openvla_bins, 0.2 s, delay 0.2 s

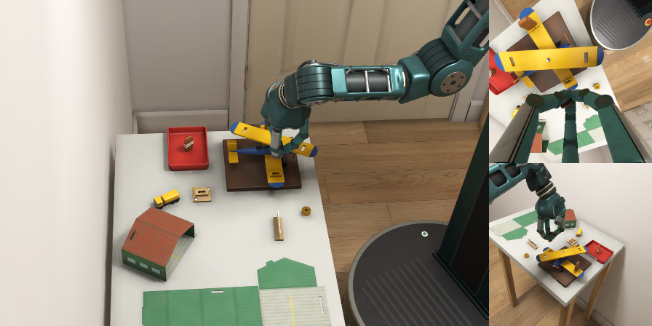R 78 -32 1698, -4 67 74, 57 62 -53, 2, tips 0 -9 152, 7 4 152, -9 5 152. Base. Camera 1362, 4 -67 -74

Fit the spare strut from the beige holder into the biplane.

128 131 132 128 127 127 0 128 128 128 128 128 128 128 128 128 128 128 128
